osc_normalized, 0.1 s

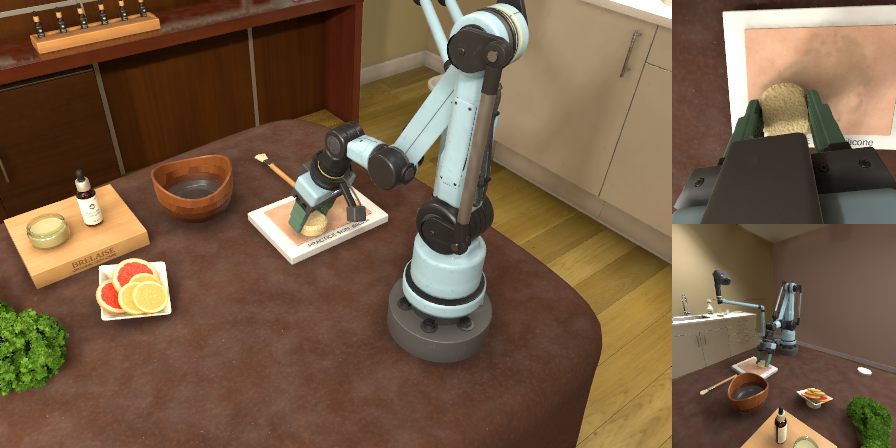R 217 -211 45, 30 -28 -91, -68 -73 0, 50. Camera 147 644 702, 2 -79 -62, -100 -3 1

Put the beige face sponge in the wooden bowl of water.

[0.000, 0.010, -0.005, 0.000, 0.000, 0.000, -0.04]
